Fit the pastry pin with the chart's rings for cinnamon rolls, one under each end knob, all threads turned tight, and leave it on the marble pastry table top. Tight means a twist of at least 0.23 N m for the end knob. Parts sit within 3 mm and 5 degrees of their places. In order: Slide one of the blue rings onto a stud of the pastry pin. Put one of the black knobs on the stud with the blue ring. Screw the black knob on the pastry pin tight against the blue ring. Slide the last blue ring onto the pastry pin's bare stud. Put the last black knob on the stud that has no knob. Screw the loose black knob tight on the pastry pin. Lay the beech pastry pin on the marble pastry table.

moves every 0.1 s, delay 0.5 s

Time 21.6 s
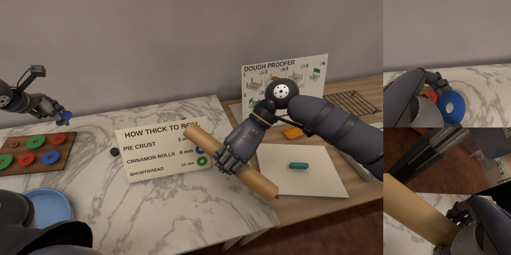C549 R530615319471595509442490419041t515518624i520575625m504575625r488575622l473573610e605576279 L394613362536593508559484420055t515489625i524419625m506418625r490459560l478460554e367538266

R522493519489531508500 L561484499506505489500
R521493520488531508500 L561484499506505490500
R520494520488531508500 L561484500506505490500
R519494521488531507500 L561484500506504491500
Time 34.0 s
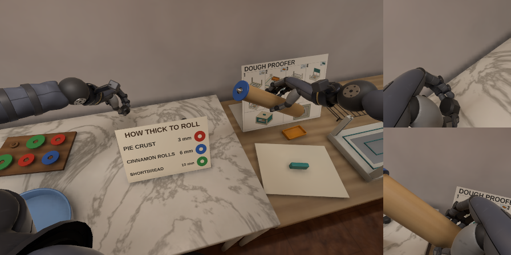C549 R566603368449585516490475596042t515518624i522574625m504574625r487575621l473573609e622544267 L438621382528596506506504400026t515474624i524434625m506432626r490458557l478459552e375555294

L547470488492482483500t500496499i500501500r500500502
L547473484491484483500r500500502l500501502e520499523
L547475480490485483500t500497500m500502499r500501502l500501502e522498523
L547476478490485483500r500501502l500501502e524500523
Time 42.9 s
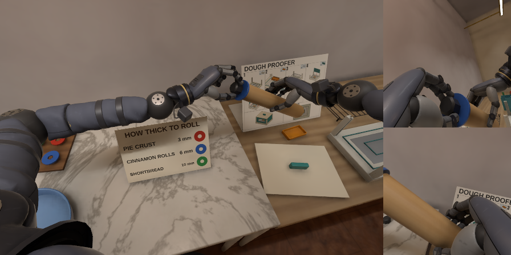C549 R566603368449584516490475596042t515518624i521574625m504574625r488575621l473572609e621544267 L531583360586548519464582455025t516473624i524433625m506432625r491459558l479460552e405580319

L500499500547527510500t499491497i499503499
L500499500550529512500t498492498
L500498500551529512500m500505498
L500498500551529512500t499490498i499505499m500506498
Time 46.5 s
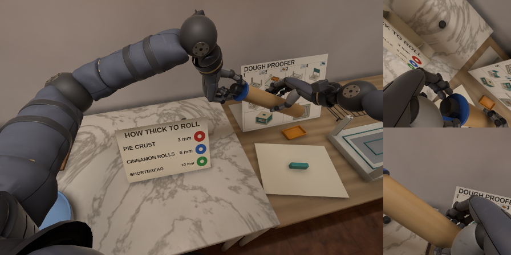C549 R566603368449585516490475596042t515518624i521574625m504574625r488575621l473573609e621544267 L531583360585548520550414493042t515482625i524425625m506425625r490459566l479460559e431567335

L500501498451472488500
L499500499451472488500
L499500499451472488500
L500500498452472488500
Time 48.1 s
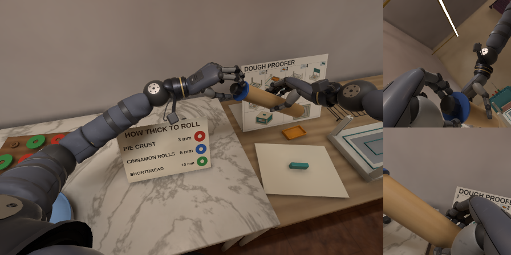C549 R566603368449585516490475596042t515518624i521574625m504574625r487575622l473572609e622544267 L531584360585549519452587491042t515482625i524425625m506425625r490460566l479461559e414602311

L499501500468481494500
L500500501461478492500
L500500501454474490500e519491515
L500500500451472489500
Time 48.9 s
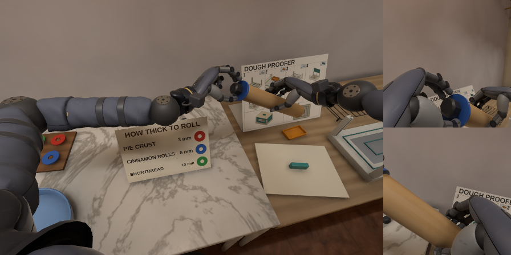C549 R566603368449585516490475596042t515518624i521574625m504574625r487575622l473572609e622544267 L531583360586548519491550414042t515482625i524425625m506425625r490460566l479461559e407574323

L500499500468482493500t500494500i500504500m500505500e520497507
L500499499482490496500t500495500i500504500m501505500
L500498499495497499500t500496500i500504500m501504500
L499499499509505502500t501495499i500502500m500502499
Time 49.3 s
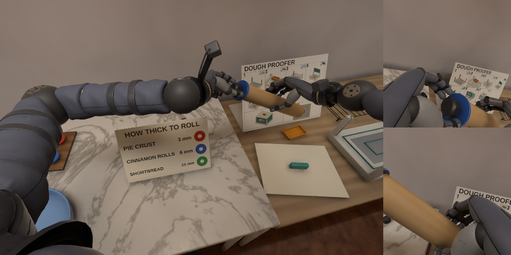C549 R566603368449585516490475596042t515518624i521574625m504574625r487575622l473572609e621544267 L531583360586548519533479408042t515482625i524425625m506425625r490460566l479461559e419572330

L499500500521512505500t502484495i499506498m499507497r500500498l500500499
L499500500533519508500t502476492i499510497m499511496r500500497l500500497
L500499499544524510500t500481494i499508498m500510497r500500497e472501490
L499499498549527511500i499509498m500511496r500500497l501499498
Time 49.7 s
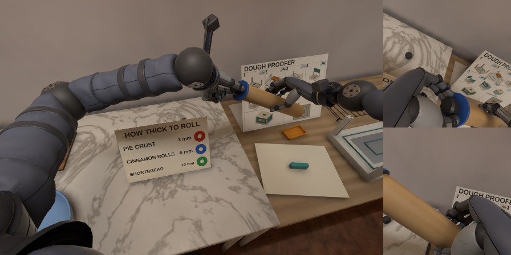C549 R566603368449585516490475596042t515518624i521574625m504574625r487575622l473572609e621544267 L531583360585548519547444432029t515475625i524431625m506431626r490460566l479461559e427572333

L499500498550529511500r500500497l501499498
L499500499550529511500t499483495i499508498m500510497r500500497l500499498e469504483
L499500499550528511500t499485495i499507498m500509497r500500497l500500498
L499500498546526510500t499486496i499506498m500508497r500500497l500500498
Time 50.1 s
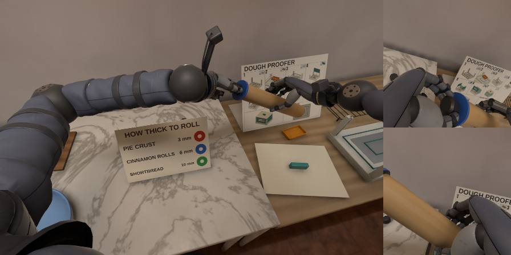C549 R566603368449585516490475596041t515518624i521574625m504574625r487575622l473572609e621544267 L531583360585549519534476409024t516472624i524433625m506432625r490460564l479460557e423572331

L499501498542524509500t499487497i499505499l500499498e489527482
L500500498538522509500m500507498r500499498l500499498
L499502500532518508500
L499502501526514506500t499487497e520557476
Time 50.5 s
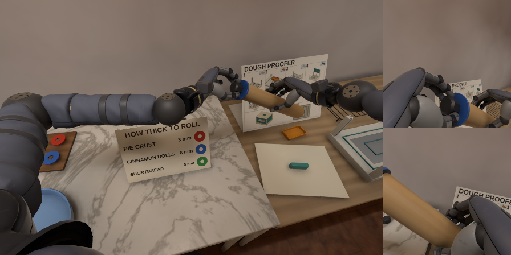C549 R566603368449585516490475596041t515518624i521574625m504574625r487575622l473572609e622544267 L532583360585548519492548413024t516472624i524433625m506432625r490460560l479459554e410573325

L497503501524513506500t499489497i499504499m500507498r499499499
L499499500530517506500t498490497m500506498
L500500500539522509500t498491498i500503499r500499499
L500500500546527511500t498493498m500505498r500498499
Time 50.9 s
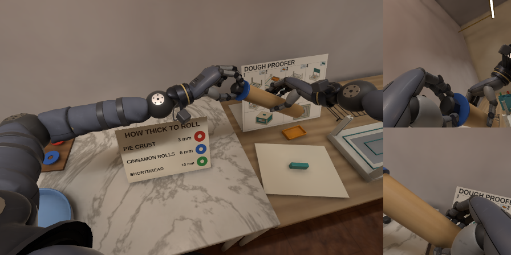C549 R566603368449585516490475596041t515517624i521574625m504574625r488575622l473572609e622544267 L532583359585548519461584463025t516472624i524433625m506432625r490459557l478458552e405583318

L500499500549529511500t499491497
L500499500550529511500t499490497m500506498
L500499499550528512500t499488497i499504499m500507498
L500498499550528513500t500484496i499507499m500509497
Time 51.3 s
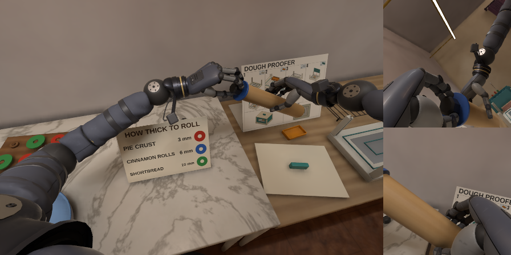C549 R567603368449585517490475596041t515517624i521574625m504574625r488575622l473572609e622544267 L531584360585548520449586509025t515473624i523433625m506432625r490459557l478458551e414601311

L499498499550528513500t500483496m500510497
L499499500549528512500t500483495i499507498
L500499500549528512500t500485496i499506498m500509497
L500499500549528512500t499488497i499504499m500507498
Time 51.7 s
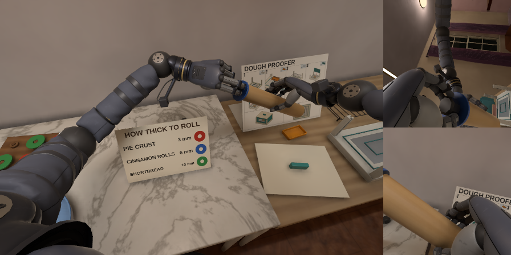C549 R566603368449585516490475596041t515517624i521574625m504574625r488575622l473572609e621543267 L531584360586548520458544579025t515473624i524433625m506432625r490457556l478458551e426597320

L500498499550528512500t499489497m500506498
L500498499549528512500t499490497i499503499
Rt502543484m501487496l499498500 L500499499549528512500t499491498
L499499499549528512500
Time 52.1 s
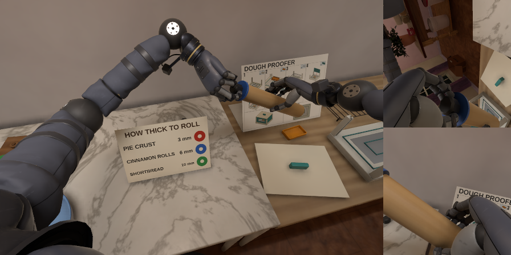C549 R566603368449585516490475596042t515517624i521574625m504574625r488575622l473572609e621544267 L531584360586548520494471595024t515472624i524433625m506432625r490457556l478458551e433582330

L500499499549528512500t500489497i500504499m500507498
L500499499549527512500t500488497
L500499499549527511500
L500499499545526510500t500493499i499502500m500504499
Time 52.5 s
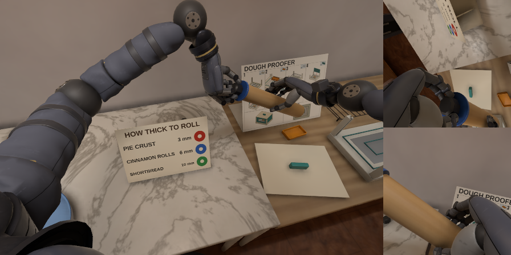C549 R566603368449585516490475596042t515517624i521574625m504574625r488575622l473572609e621544267 L531583360586548519536418545025t514473624i524433625m506432625r490457556l478458551e435571334

L499499499537521508500t500499500i499500500m500501500
L499499499525513506500t500501500i500499500m500499500
L500500499511506503500t500502500i500497500m500497500
Lt499503500i500496500m500496500
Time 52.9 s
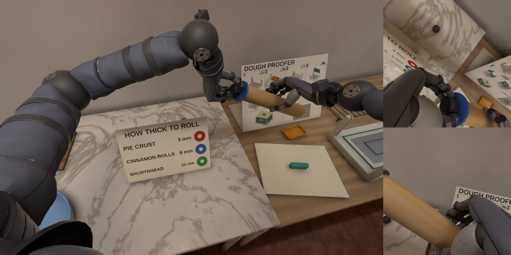C549 R566603368449585516490475596042t515517624i521574625m504574625r488575622l472573609e621544267 L532583360585549519552423464025t514473624i524433625m506432625r490457556l478458551e431566335

L500500500t500507500i500494500m500494500r500501502l500501502
Rl500497500 Li500496500m500496500r500502504
Lr500503505l500502505
Lr500501506l500501503
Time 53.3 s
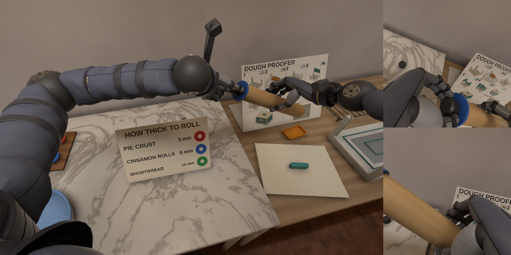C549 R567603368449585516490475596042t515517624i521574625m504574625r488575622l472573609e622544267 L532583360585549519543456421028t515475625i524432625m506431625r490457556l478458551e424565333

L500499499495497498500i500499501
L500499499485491496500r500499503l501500502
L500499499472483494500i500499500r500500502
L500499500460477491500r500500502
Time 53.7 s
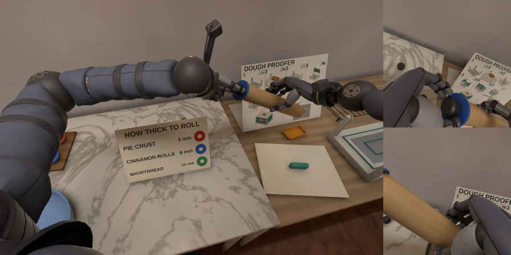C549 R566603368449585516490475596041t515517624i521574625m504574625r488575622l472572609e621544267 L532583360585549519543456421040t515481624i524426625m506425625r490459559l478459553e424565333

L501499500454473489500l500500502
L500499500452472489500
L499500499451473489500
L499500499451473488500
